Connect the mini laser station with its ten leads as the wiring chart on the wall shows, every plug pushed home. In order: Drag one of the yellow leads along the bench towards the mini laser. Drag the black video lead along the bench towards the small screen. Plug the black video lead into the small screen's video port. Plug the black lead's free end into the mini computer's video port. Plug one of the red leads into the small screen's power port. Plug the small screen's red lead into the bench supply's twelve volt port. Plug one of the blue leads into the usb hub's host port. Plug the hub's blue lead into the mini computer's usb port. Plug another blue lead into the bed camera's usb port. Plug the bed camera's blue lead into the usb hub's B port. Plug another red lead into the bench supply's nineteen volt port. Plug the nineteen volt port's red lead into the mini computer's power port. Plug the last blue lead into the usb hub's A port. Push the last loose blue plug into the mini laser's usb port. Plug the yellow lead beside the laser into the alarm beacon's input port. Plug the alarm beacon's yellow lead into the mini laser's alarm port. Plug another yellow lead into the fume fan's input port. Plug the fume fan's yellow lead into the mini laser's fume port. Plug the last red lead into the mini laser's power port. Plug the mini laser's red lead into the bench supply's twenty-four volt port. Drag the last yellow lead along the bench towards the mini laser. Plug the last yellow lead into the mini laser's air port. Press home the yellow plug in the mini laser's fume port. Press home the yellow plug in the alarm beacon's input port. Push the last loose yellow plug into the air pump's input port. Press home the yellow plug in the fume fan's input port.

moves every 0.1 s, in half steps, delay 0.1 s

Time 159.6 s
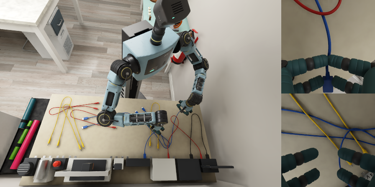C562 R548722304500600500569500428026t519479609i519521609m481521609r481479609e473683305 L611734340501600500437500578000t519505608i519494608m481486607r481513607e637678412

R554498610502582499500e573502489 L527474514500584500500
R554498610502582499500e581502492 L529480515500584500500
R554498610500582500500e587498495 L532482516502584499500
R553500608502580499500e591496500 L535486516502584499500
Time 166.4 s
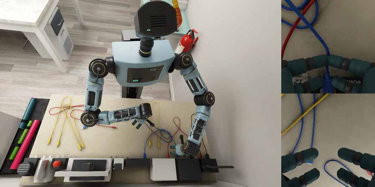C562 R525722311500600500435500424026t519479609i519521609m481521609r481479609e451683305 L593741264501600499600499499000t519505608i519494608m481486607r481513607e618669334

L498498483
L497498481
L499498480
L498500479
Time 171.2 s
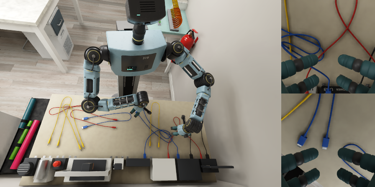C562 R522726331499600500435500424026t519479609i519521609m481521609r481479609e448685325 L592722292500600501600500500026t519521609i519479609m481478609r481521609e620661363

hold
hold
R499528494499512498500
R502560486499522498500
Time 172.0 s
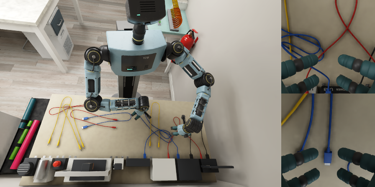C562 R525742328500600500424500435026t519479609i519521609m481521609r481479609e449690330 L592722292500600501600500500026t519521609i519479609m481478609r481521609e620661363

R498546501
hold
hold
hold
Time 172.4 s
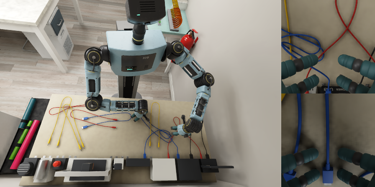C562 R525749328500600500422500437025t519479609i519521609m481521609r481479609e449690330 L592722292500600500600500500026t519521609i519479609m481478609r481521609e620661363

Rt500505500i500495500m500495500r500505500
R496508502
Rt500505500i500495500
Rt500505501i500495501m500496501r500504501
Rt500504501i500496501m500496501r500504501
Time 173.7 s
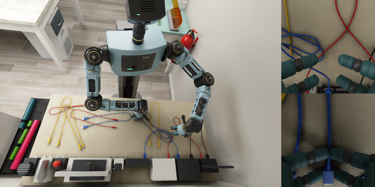C562 R525750328501600499422500437000t519494610i519508609m481516609r481485609e448691330 L592722292500600500600500500026t519521609i519479609m481478609r481521609e620661363

Rt500508493i500487489m500486491r500514491
Rt500511490i500483484m500482486r500518486
R497506504i500483486m500483487r500517487
Rm500484488
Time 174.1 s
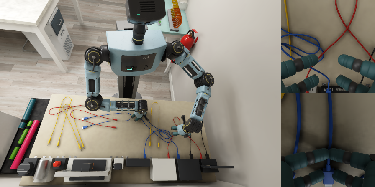C562 R525750328501600500422500437000t519495608i519507608m481514607r481487607e448691330 L592722292500600501600500500026t519521609i519479609m481478609r481521609e620661363

Rr500516488
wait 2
R497468504
R497434504500496500500 L495498504500504500500
R498414501500478500500 L483500515500520500500
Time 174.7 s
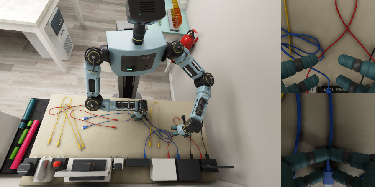C562 R525749328500600500422500437000t519495608i519507608m481513607r481487607e448691330 L592722292500600501600500500026t519521609i519479609m481478609r481521609e620661363

R497418499500458500500 L466502530500540500500
R495420498501438502500e504458462 L450504542500560500500
R490420489501426502500e501450457 L439504552500574500500
R479428470501418502500 L433504555500582500500
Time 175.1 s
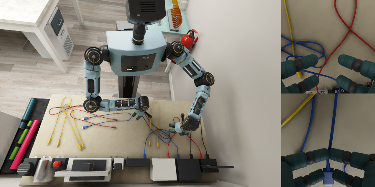C562 R525735328501600500437500422000t519495608i519507608m481513607r481487607e448686326 L587723296500600500598500480026t519521609i519479609m481479609r481521609e621661365

R467446451501416502500 L431504558500584500500
R458468436501416502500 L431504558500584500500
R453486427501416502500 L431506558501584502500
R450500424501416502500 L431506558501584502500
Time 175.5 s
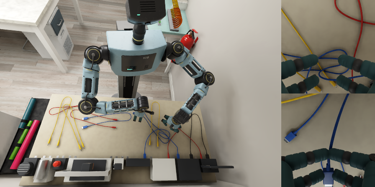C562 R521725321500600500482500402000t519495608i519507608m481513607r481487607e444677319 L576724306501600500576499435026t519521609i519479609m481479609r481521609e622662366

R449506423499416503500 L431506558503584501500
R450510424499416503500 L432504558502582499500
R452510424498416501500 L432506558500582500500
R452510424498416501500 L432506558500584500500e487502482
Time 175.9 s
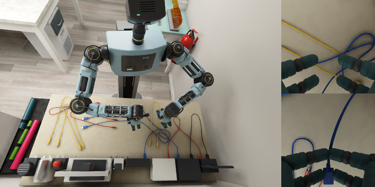C562 R512725307499600500533500406000t519495608i519507608m481513607r481487607e437671317 L564725316501600500534500406026t519521609i519479609m481479609r481521609e621663366

R450510424498416501500 L433506559501584502500
R450510424498416501500 L433504559501584502500
R452510424498416501500 L433504559501582502500
R452510424498414501500e482474495 L432504558500582500500
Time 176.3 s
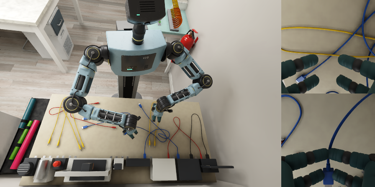C562 R504727293499600499575500434000t519495608i519507608m481513607r481487607e431666316 L552726325500600500484500401026t519521609i519479609m481479609r481521609e618664363

R452512425498416501500e487476495 L434506557502582499500
R458514432498422501500 L440504551502574499500
R466522439497434499500 L451504542501560502500
R474534442497454499500 L469502528501538502500
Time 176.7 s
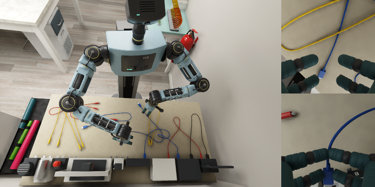C562 R495730278499600498599500483000t519495608i519507608m481513607r481487607e429662315 L539727336501600500435500424026t519521609i519479609m481479609r481521609e611666356

R481548443498474501500
R489552450498490501500
R495548462
R499530480
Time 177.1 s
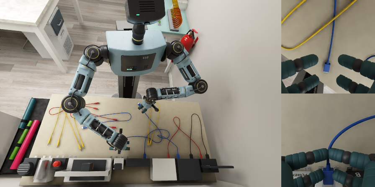C562 R492737269500600498600500499000t519495608i519507608m481513607r481487607e432664315 L536727338500600500426500432026t519521609i519479609m481479609r481521609e610666355

R500514496
hold
hold
hold
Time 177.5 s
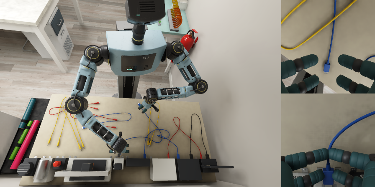C562 R492741266500600497600500499000t519495608i519507608m481513607r481487607e434666315 L536727338500600500426500432026t519521609i519479609m481479609r481521609e610666355

hold
hold
R501498502
L501500502
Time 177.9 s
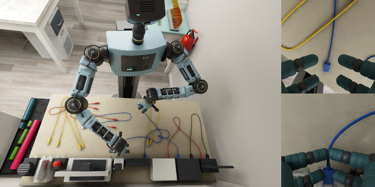C562 R492741266500600497600500499000t519495608i519507608m481513607r481487607e434666315 L536727338500600500426500432026t519521609i519479609m481479609r481521609e610666355

hold
R502498504i500484485
hold
hold
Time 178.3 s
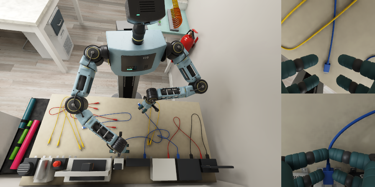C562 R492741266500600497600500499000t519495607i519507609m481513607r481487607e435666315 L537727338500600500426500432026t519521609i519479609m481479609r481521609e610666355

hold
hold
hold
hold
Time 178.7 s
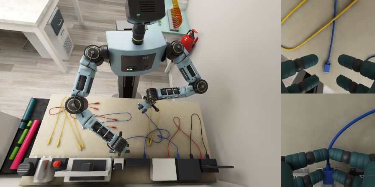C562 R492741266500600497600500499000t519495607i519507609m481513607r481487607e435666315 L537727338500600500426500432026t519521609i519479609m481479609r481521609e610666355

hold
R499498498503500501500
R501498493507500501500
R501498488507500501500
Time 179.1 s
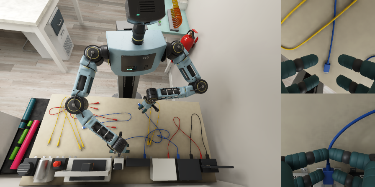C562 R492741266500600498600500499000t519495607i519507609m481513607r481487608e435666315 L537727338500600500426500432026t519521609i519479609m481479609r481521609e610666355

R501498488
R499498489
R500498491
R499498489
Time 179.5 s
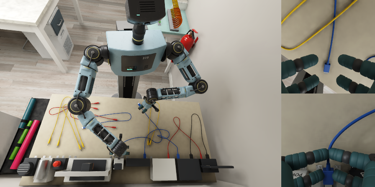C562 R492741264499600501600501499000t519495607i519507609m481513607r481487607e438666314 L537727338500600500426500432026t519521609i519479609m481479609r481521609e610666355

R498498487
R499500485
R498500483
R499500480
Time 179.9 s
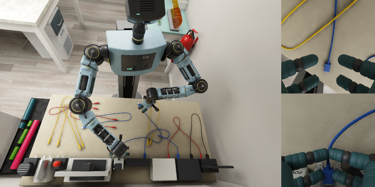C562 R492741263499600501600501499000t519495607i519507609m481513607r481487607e440665314 L537727339500600500426500432026t519521609i519479609m481479609r481521609e610666355

R498500479
R498500483t500510492
hold
hold
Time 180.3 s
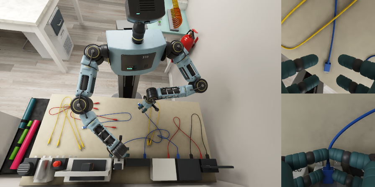C562 R492741261499600501600501499000t519495607i519507608m481513607r481487608e441666314 L537727339500600500426500432026t519521609i519479609m481479609r481521609e610666355

hold
R498500496t500509493i500485486 L486526511500508500500
R499500503t500502497i500493492m500491494r500510493 L472554525500516500500
R498500505t500491500i500506498m500501499r500499498 L462586532500522500500
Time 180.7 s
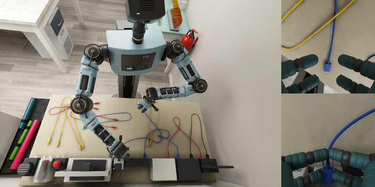C562 R492741261499600500600501499000t519495607i519507609m481513607r481487608e441666314 L535731340500600500424500435026t519521609i519479609m481479609r481521609e609668355

R500494504t500484501i500514500m500507501r500493501 L465600533500522500500
R498472505t500484502i500515501m500508501r500492501 L475596526500516500500
R498442514t500491502i500511502m500508502r500492502 L488578517
R493416535i500505501m500504501r500496501e454464498 L495546509
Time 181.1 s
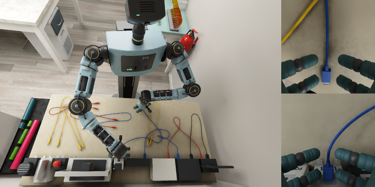C562 R492737262499600500600501499025t519479609i519520608m481520608r481479609e438664313 L530748344501600501418501443026t519521609i519479609m481479609r481521609e603675355

R486406554m500501501r500499501
R480424568r500501500 Lr500501500
R478450569502500499500m500499500
R483474548 Lt500501501i500500501r500501501
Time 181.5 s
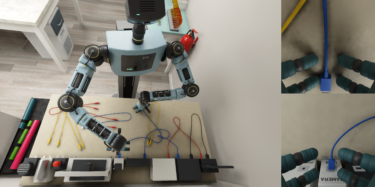C562 R489724272500600499600500499026t519479609i519521609m481522609r481478609e427659315 L530750344500600500417500444025t519520608i519479608m481479608r481520608e603676355

R493488526 Lm500500501
Lr500502501
hold
hold
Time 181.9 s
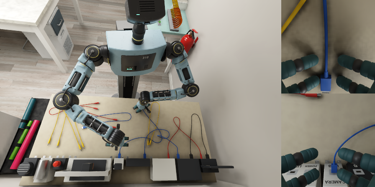C562 R488722275500600500600500499026t519479609i519521609m481521609r481479609e424658316 L530750344500600500417500444025t519521608i519479609m481479608r481520608e603676355

L500506504t500496501i500504501m500504501r500496501
hold
L502508504t500496501i500505501m500504501
L502508504t500495500i500505500m500505500r500496500
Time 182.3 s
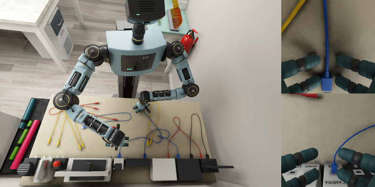C562 R488722275500600501600500499026t519479609i519521609m481521609r481479609e424658316 L529750344500600500417500444019t519517609i519482609m481482609r481518609e603676355

Li500504501r500496501
Lt500496501i500504501m500504501r500496501
Lt500496501i500504501m500499501r500501501
Lt500496501i500504501
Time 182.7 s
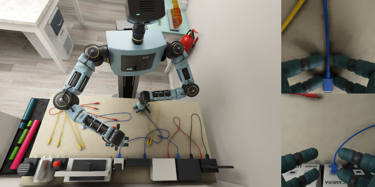C562 R488722275500600501600500499026t519479609i519521609m481521609r481479609e424658316 L529750344500600500417500444009t519512608i519487608m481485609r481515608e603676355

Lt500496501i500504501
Lt500496501i500504501
Lt500496501i500504501
Lt500496501i500504501
